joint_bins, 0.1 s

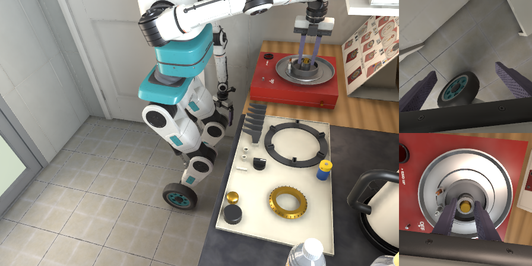R joints 107 -8 -118 55 -58 77 149, 522 55 907, 0 0 -100, 100 -6 0, 37. L joints 6 19 -96 22 108 -6 49, 100 318 288, -2 -6 -100, 88 -48 1, 128. Torso joints 319. Base. Camera 463 -1016 1512, -27 67 -69, 95 30 -8

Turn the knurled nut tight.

128 128 127 128 129 127 136 103 128 128 128 128 128 128 128 255 128 128 128 128
